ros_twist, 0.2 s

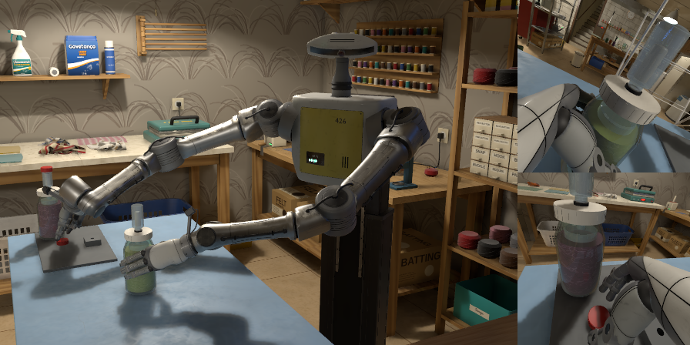R 576 -763 50, 21 -38 -90, -88 -48 0, 57, tips 12 13 134, 25 90 136, 7 81 133, -11 44 71. L 664 -311 82, -7 -86 -50, -100 8 0, 79, tips 11 -2 133, 25 -96 135, 7 -98 135, -11 -98 132. Base. Camera 1655 758 674, -81 -54 -23, -56 83 0

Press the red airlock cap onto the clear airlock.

right_twist: {linear: {x: 0.000, y: 0.000, z: 0.000}, angular: {x: 0.00, y: 0.00, z: 0.00}}
right_gripper: {position: 0.068}
right_thumb: {thumb_x: -0.012, thumb_y: -0.081, thumb_z: -0.006}
right_index: {index_x: -0.022, index_y: 0.063, index_z: -0.005}
right_middle: {middle_x: -0.002, middle_y: -0.104, middle_z: -0.178}
right_ring: {ring_x: 0.000, ring_y: 0.000, ring_z: 0.000}
left_twist: {linear: {x: 0.000, y: 0.000, z: 0.000}, angular: {x: 0.00, y: 0.00, z: 0.00}}
left_gripper: {position: 0.063}
left_thumb: {thumb_x: 0.000, thumb_y: 0.000, thumb_z: 0.000}
left_index: {index_x: 0.000, index_y: 0.000, index_z: 0.000}
left_middle: {middle_x: 0.000, middle_y: 0.000, middle_z: 0.000}
left_ring: {ring_x: 0.000, ring_y: 0.000, ring_z: 0.000}
cmd_vel: {linear: {x: 0.000, y: 0.000}, angular: {z: 0.00}}
